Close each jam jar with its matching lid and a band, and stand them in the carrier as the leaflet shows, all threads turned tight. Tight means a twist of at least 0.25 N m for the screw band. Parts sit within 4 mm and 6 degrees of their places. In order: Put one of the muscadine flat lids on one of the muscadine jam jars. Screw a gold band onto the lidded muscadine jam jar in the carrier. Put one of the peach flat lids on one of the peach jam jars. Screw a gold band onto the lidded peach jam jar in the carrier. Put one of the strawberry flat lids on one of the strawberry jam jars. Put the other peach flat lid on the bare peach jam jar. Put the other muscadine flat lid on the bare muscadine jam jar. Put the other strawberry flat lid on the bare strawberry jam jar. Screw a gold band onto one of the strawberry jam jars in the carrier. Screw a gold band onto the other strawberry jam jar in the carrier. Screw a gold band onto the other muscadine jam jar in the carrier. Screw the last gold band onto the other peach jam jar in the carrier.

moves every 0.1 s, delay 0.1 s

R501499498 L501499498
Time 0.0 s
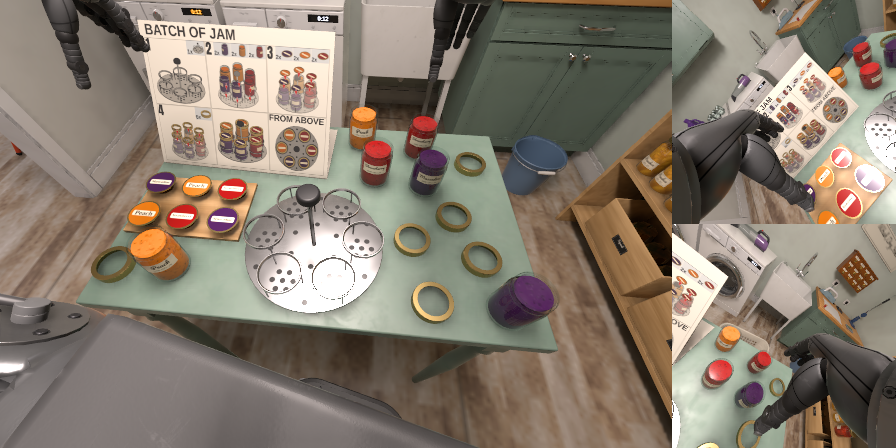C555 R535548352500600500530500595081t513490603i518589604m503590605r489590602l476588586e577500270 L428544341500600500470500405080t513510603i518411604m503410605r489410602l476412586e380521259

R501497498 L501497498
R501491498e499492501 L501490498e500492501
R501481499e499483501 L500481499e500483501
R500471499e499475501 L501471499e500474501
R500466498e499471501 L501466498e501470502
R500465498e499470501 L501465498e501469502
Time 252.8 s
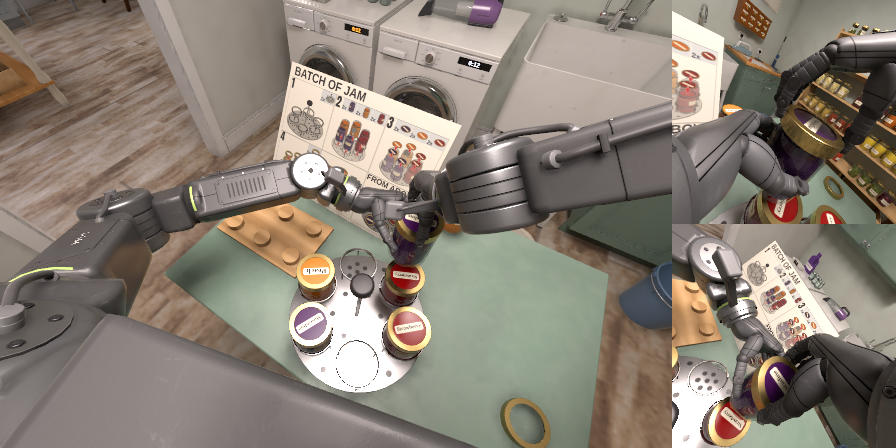C555 R531589312499600499514501599066t513498605i517575605m503577606r490572603l477573592e586502266 L531603312550534420415500447063t513498605i517422605m503422605r489423602l477426592e420588307

R503499498500559498500e443490516
R502499497500548498500e449490509
R501498497500537499500
R501498497500529499500e473497504
R501498497500524500500e478498503
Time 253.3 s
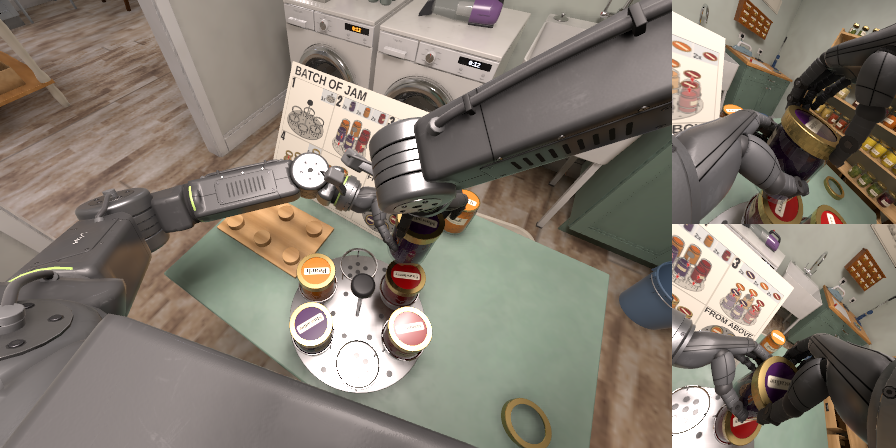C556 R532589312500600500579500561066t512498605i517575605m503577606r490573603l477573592e565497272 L531602312550534421416500447063t513498605i517422605m503422605r489423602l477426592e420588307

R502499497499523500500
R502499498500522500500m500489499r502493500
R502499498499519500500e495508508
R500498498500499500500e501501500 L500499498500500500500
R500498498t511543495r501493500
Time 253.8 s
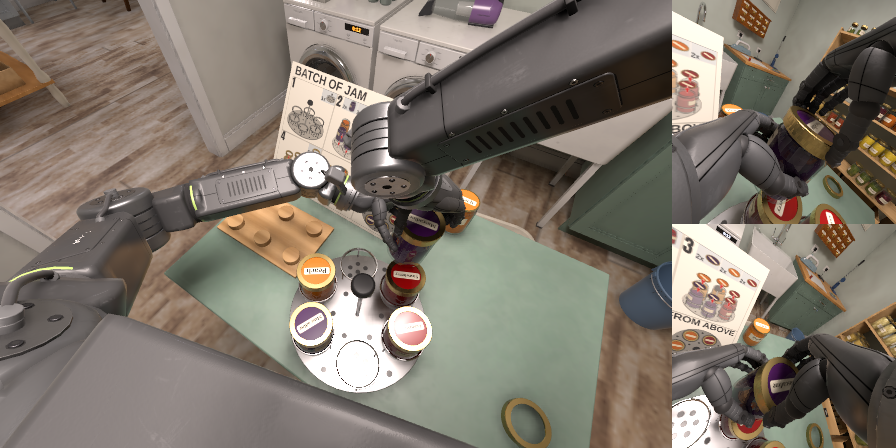C556 R532589312500600500592500540065t505498604i518574605m504578606r490575603l477573592e561498273 L531602312549534420415500447063t512498605i517423605m503422605r490423602l477426592e420588307

hold
Rt512544495r501494500
hold
Lt502461494i500523499m501513499r500507500
Rt511544494 Lt501483500i500510501m500505500r500503500
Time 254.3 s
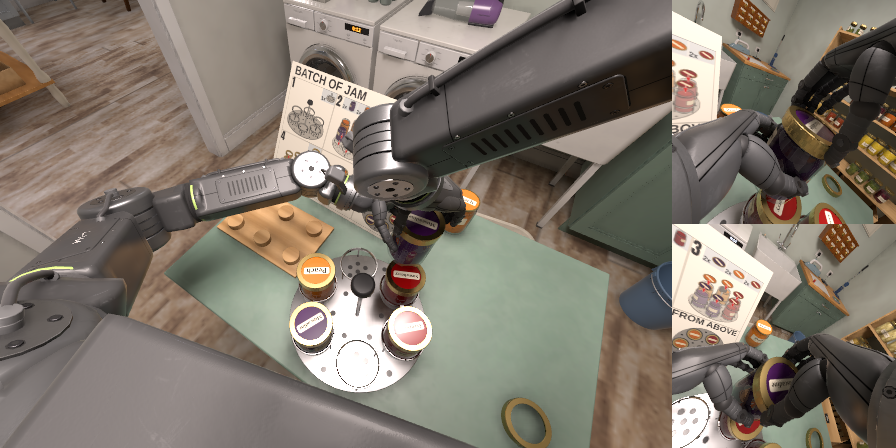C555 R532589312500600500589500546066t509498604i518575605m504577606r490574603l477573592e561497272 L531602312549534419414500448063t512498605i517422605m503422605r489423602l477426592e420588308

Lt500501500i500499500m500499500r500499500
L501499499t500501500l500499500
Lt501501500i500498500m500498500r500497500l500498500
Lt501501500i500498500m500498500r500497500l500497499
L500500499t501503500i500496500m500496500r500495500l500495498
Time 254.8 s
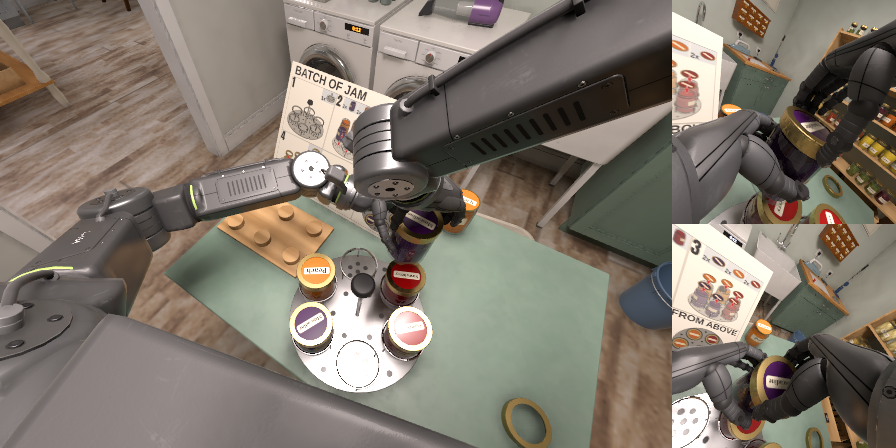C555 R532589312500600500589500545065t520498605i516575605m503576606r491572603l477573592e561497272 L531602312549534420415500448069t512502604i518420605m503420605r489421602l477425592e420588307

L497500504t501509499i500491499m500491500r500493500l500490495
Rt498543494m501491499r500496499 L492499512t501509499i500493499r500491500
L484499524i500495499
Rt496543494m502491499r500495499 L478499535l499494497
Rt495543494 L475499540l499495497
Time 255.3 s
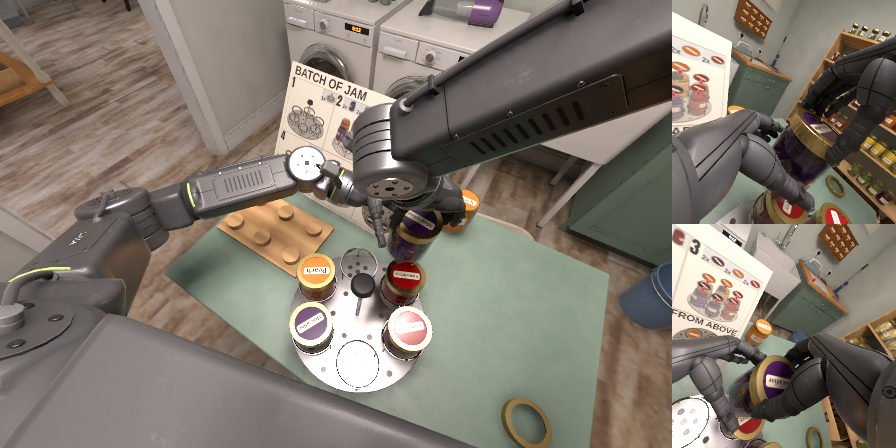C555 R532589312500600500589500545065t521498605i515575605m502576606r490572603l477573592e561497272 L527602318550534420415500447080t513511603i518411604m503411606r489410602l477416588e419588307

Rt494543494r501494500 L475500540
L479499534501500499500t500499500
Rt495544494r501494500 L483499527
L489499517
Rt496544494r501495500
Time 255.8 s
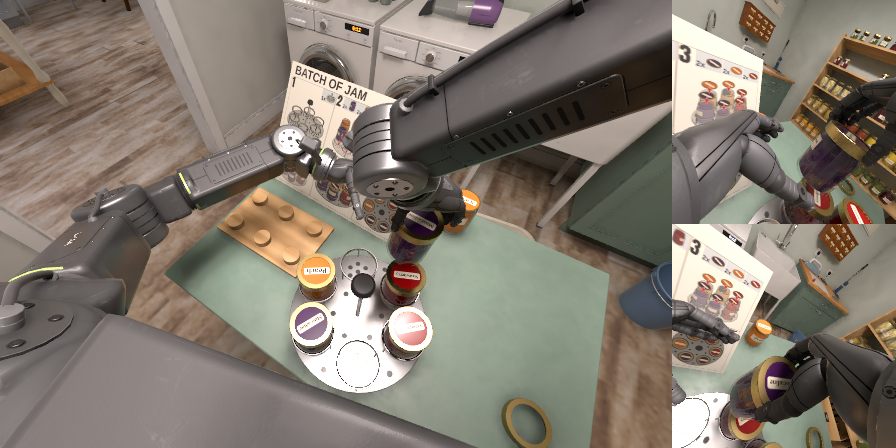C556 R532589312500600500589500545066t515498605i516575605m503577606r490573603l477573592e561497272 L520602331550534420415501447080t513510603i518411604m503410606r489410602l477415587e419587307

hold
hold
Rt498544494r501495500
hold
hold
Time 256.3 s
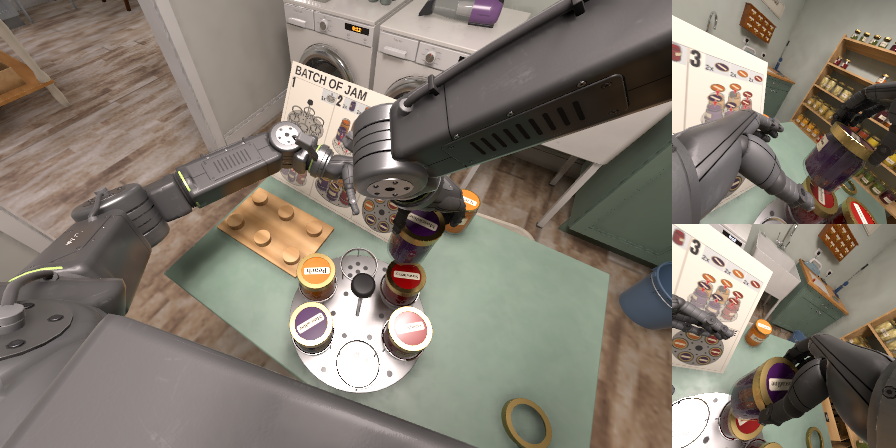C556 R532589312500600500589500545066t511498605i516575605m503577606r490574603l477573592e561497272 L518602332550534420415501447080t513510603i518411604m503411606r489410602l477415587e419587308

hold
Rt502543495i500471496m501489499r500495500
L501499498
Rt504543495
hold
L501499498
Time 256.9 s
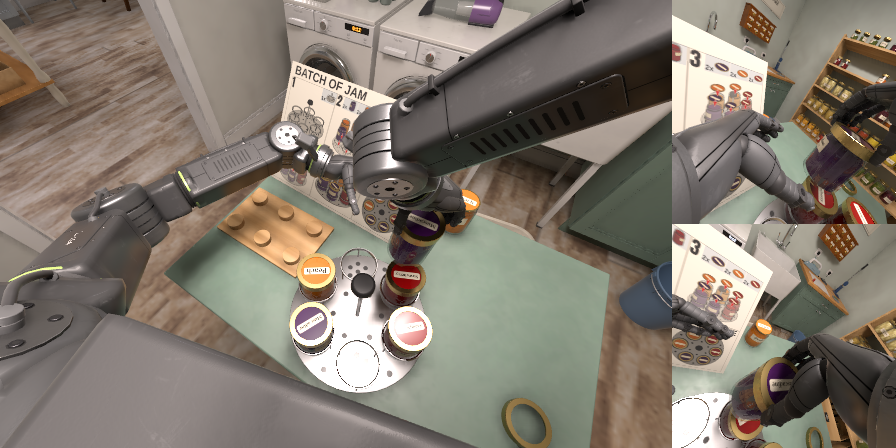C556 R532589312500600500589500545066t509498604i517575605m503577606r490575603l477573592e561497272 L519602332550534420415501447080t513510603i518411604m503410606r489410602l477414587e419587308

hold
Rt504543495r500495500
hold
R501496498500498500500t505543495r499494500
R501491497500493500500
R501486495500487500500
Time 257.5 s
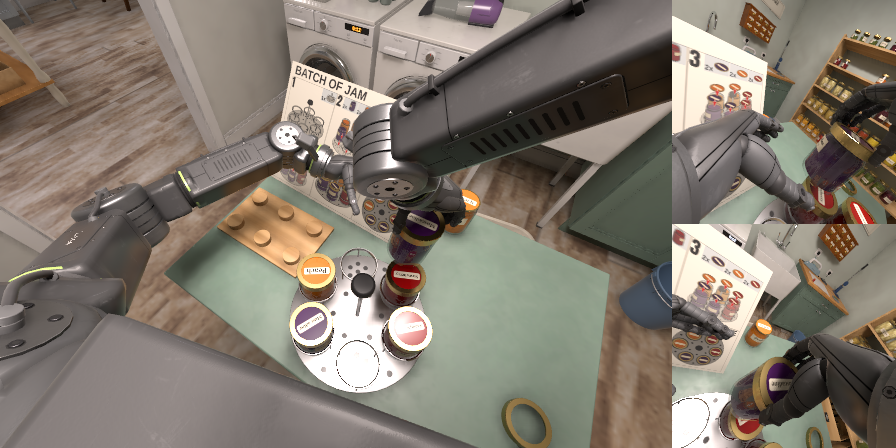C556 R532589312500600500589500545066t511498605i517575605m503577606r490575603l477573592e561497272 L519602332550534420415501447080t513510603i518411604m503410606r489410602l477414587e420587308

R501483493500478500500
R501482490500470500500
R502483487500461500500e532488476
R502484483500454500500e540490472
R502486480500448500500e548494469
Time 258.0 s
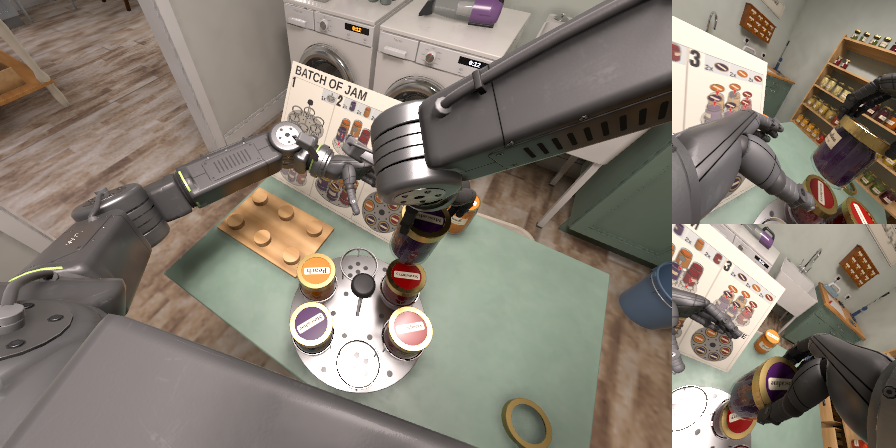C556 R532584310500600500573500569066t513498605i517575605m503577606r489574603l477573592e568493267 L519602332550534420415501447080t513510603i518411604m503410606r489410602l477413586e420587308

R502489478500444500500e555501468
R502491477500443500500e559508466
R502493476500442500500e560514465
R502494475500442501500
R502495474500441501500e562531465
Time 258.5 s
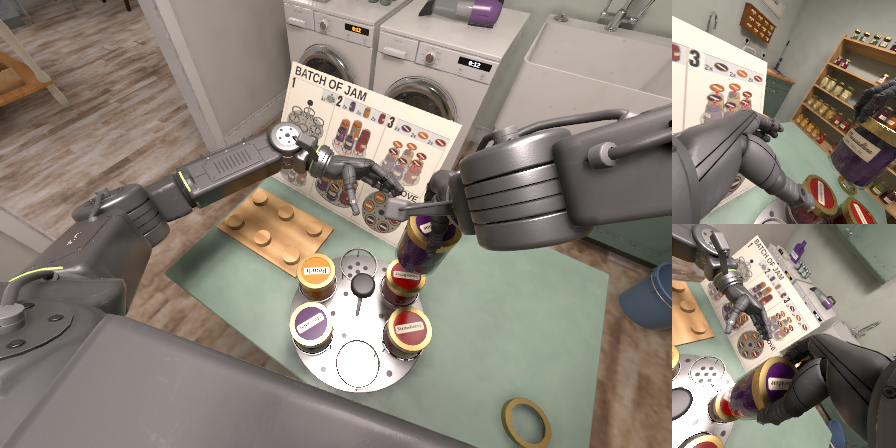C555 R533580302501600500502500600066t513498605i517575605m503577606r489574603l477573592e592495252 L519602332550534420415501447080t513510603i518411604m503410606r489410602l477413586e419587308

R501496473500441501500e560540469
R500497473500441501500e550539474
R498497473500442501500
R496497473500442501500
R492496473501442501500
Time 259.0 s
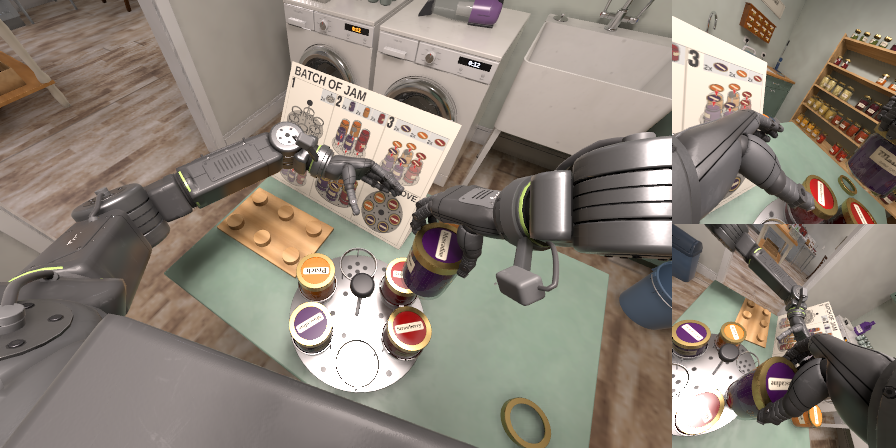C555 R533580293501600499438501578066t513498605i517575605m503577606r489574603l477573592e608505243 L518602332550534420415501447080t513510603i518411604m503410606r489410602l477413586e419587308

R489496472500442502500
R485496471499441502500
R481496471499441502500e500533532
R476496471499440501500e489524542
R470498471499441501500e477518551
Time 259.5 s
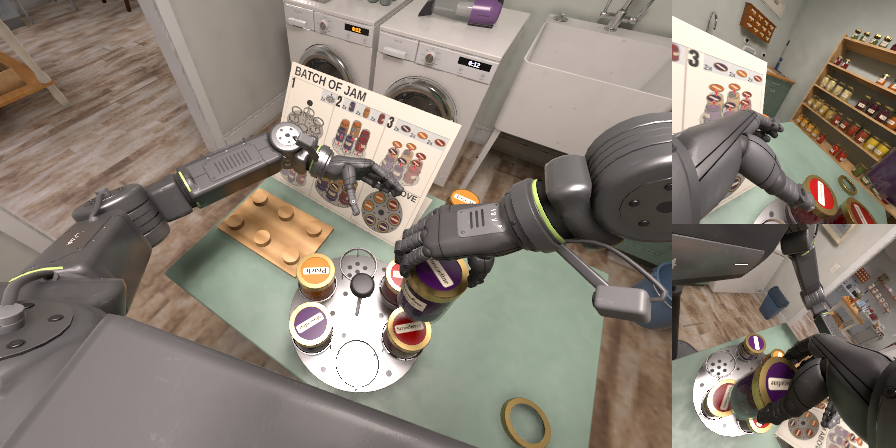C555 R529579283501600501401501514066t513498605i517575605m503577606r489574603l477573592e615520247 L519602332550534420415501447080t513510603i518411604m503410606r489410602l477413586e419587308

R464501472498441501500e466515560
R461510472498443501500e457517564
R460527474498447501500e451523565
R465543476499454501500e449529559
R473553481499465501500e457532547
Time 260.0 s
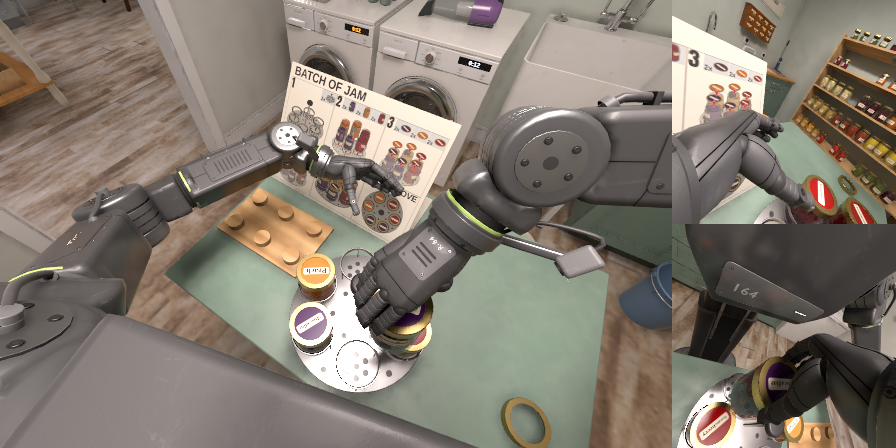C555 R516583272501600500423501436066t513498605i517575605m503577606r489574603l477573592e600528273 L519602332550534420415501447080t513510603i518411604m503410606r489410602l477413586e419587308

R482554487500476501500t501543494i500470496m500489499r502495499e466533534
R491550491500485501500e477530522
R496542494500491500500e484525515
R499533496500494500500e492519509
R500523497i499470495r500493500
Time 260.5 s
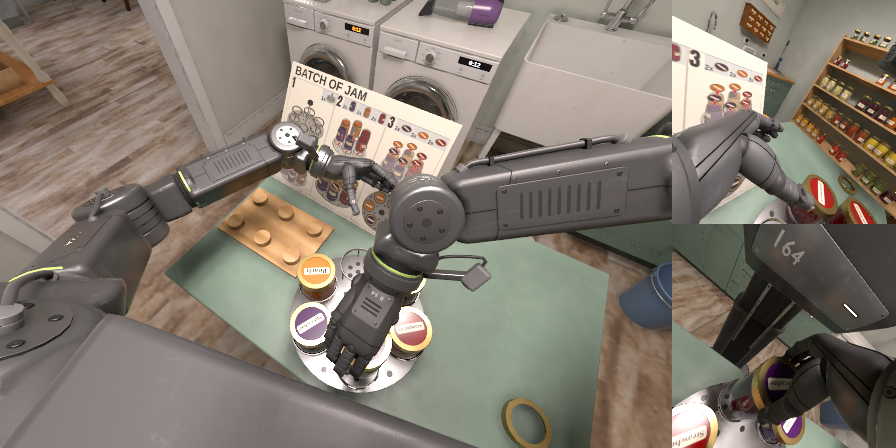C556 R510602268500600500443500418066t513498605i518575605m503577606r490574603l477573592e591537282 L519602332550534420415501447080t513510603i518411604m503410606r489410602l477413586e420587308

hold
R500505498
hold
hold
hold
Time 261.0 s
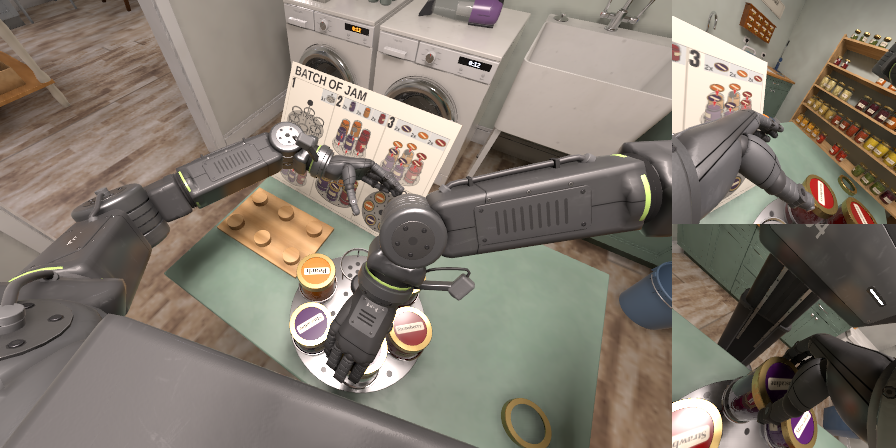C556 R509608268500600499446500416066t513498605i517575605m503577606r489573603l477573592e589541283 L519602332550534420415501447080t513510603i518411604m503411606r489410602l477413586e419587308

hold
R500498499501500500500
hold
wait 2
R501501498500500501500
R502504497
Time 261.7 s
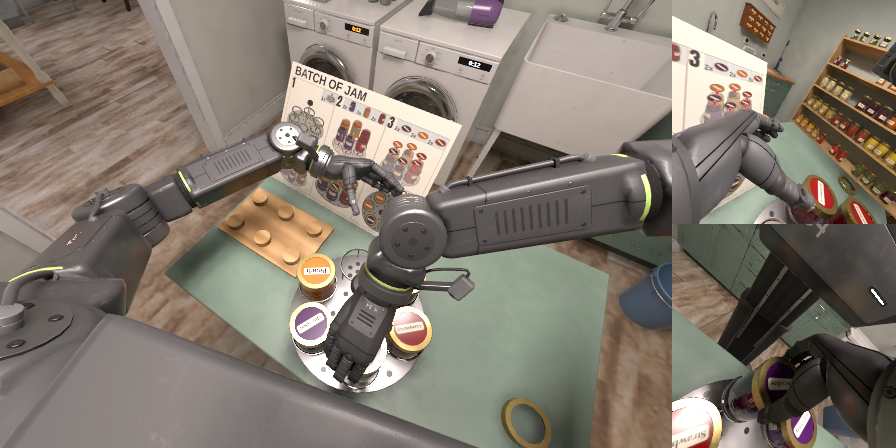C555 R509608268500600500446500416066t513498605i517575605m503577606r489573603l477573592e589541283 L519602332550534420415501447080t513510603i518411604m503410606r489410602l477413586e419587308

R502509496500500502500
R502511496
R501512497500500502500
R501511498
R501509498501500502500
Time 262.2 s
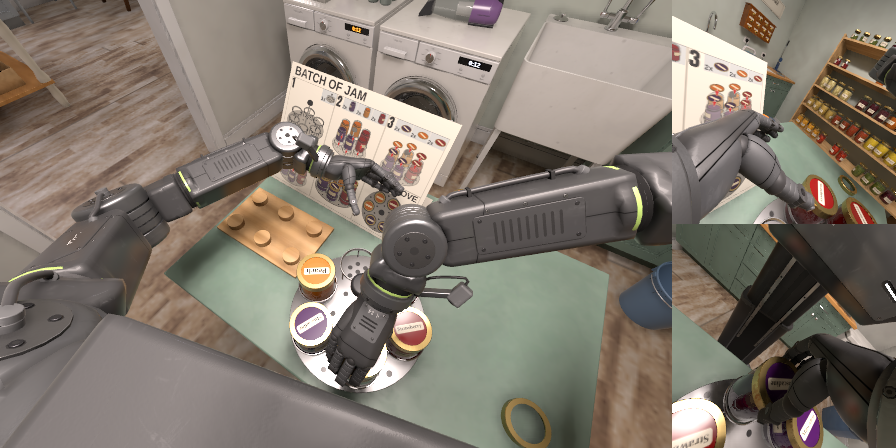C555 R510612267498600500446499416066t513498605i517575605m503577606r489573603l477573592e590544283 L519602332550534420415501447080t513510603i518411604m503411606r489410602l477413586e419587308

R501507498
hold
hold
hold
hold
R500506499
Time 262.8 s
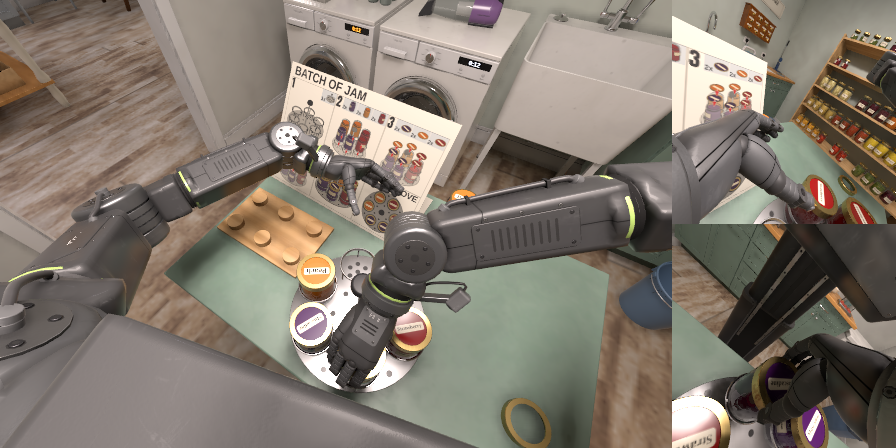C555 R510615267497600500446499416066t513498605i517575605m503577606r489573603l477573592e590546283 L519602332550534420415501447080t513510603i518411604m503410606r489410602l477413586e419587308

R499513499e497508502
R499518498e495510503
R499519498e496510503
R500516499e496509502
R500512499
